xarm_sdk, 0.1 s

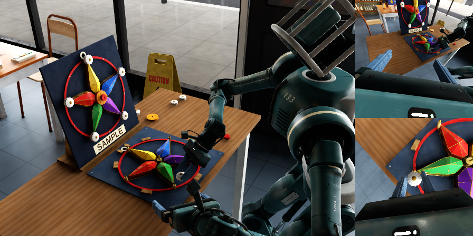R 462 54 68, 55 32 -77, 49 -87 -1, 37. L 437 421 289, 50 -79 -36, -87 -48 -13, 110. Base. Camera 361 1120 975, 9 -84 -53, -100 -10 -1
right.set_servo_cartesian([462.3, 54.2, 68.4, -179.5, -39.9, 29.3])
right.set_gripper_position(284)
left.set_servo_cartesian([437.3, 421.1, 289.2, -160.5, -67.8, -78.9])
left.set_gripper_position(850)
base.move(0.0, 0.0, 0.0)

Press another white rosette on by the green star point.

right.set_servo_cartesian([464.9, 54.7, 65.1, -179.4, -40.0, 29.3])
right.set_gripper_position(215)
left.set_servo_cartesian([437.2, 421.0, 289.4, -160.5, -67.8, -79.0])
base.move(0.1, -0.1, 0.0)
